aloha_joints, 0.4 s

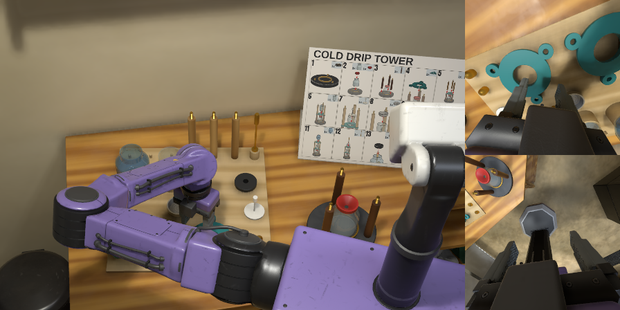R joints 146 42 69 122 101 104 -142, 342 -109 409, 0 0 -100, 0 -100 0, 94. L joints 52 90 103 115 -79 -80 -143, 384 424 74, 0 0 -100, 22 98 0, 50. Torso joints 813. Base. Camera -529 100 1377, 65 17 -74, 28 -96 2
[0.911, 1.573, 1.793, 2.002, -1.372, -1.389, -2.497, 0.53, 2.551, 0.726, 1.196, 2.124, 1.763, 1.822, -2.482, 1.00, 0.813, 0.000, 0.000, 0.000]

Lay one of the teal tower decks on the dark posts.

[0.904, 1.563, 1.782, 1.988, -1.387, -1.369, -2.503, 0.53, 2.551, 0.725, 1.196, 2.124, 1.763, 1.822, -2.482, 1.00, 0.813, 0.000, 0.000, 0.000]
